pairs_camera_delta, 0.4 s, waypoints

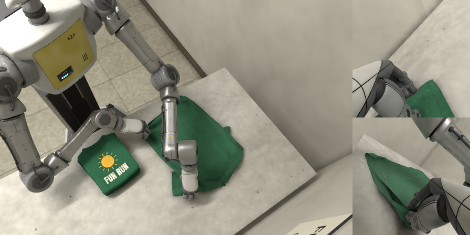R -161 74 1230, 23 45 86, 97 -10 -21, 0, tips 20 56 130, 25 65 137, 5 58 134, -11 54 132. L 42 320 1130, -3 46 89, -16 -88 45, 33, tips 15 -26 134, 25 -75 136, 7 -75 135, -11 -76 131. Base. Camera 1165, 3 -46 -89

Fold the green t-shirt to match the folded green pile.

R: position x=+0 y=+0 z=+0 rotation rx=-0.1 ry=-0.1 rz=+0.0 thumb thumb_x=+2 thumb_y=+25 thumb_z=-16 index index_x=-4 index_y=-29 index_z=-13 middle middle_x=+1 middle_y=-9 middle_z=-5 | L: position x=-1 y=-1 z=+3 rotation rx=+0.0 ry=+0.0 rz=+0.0 grip=-3 thumb thumb_x=+0 thumb_y=-3 thumb_z=-1 index index_x=+0 index_y=+3 index_z=-1 middle middle_x=+0 middle_y=+0 middle_z=+0 ring ring_x=+0 ring_y=+4 ring_z=+0
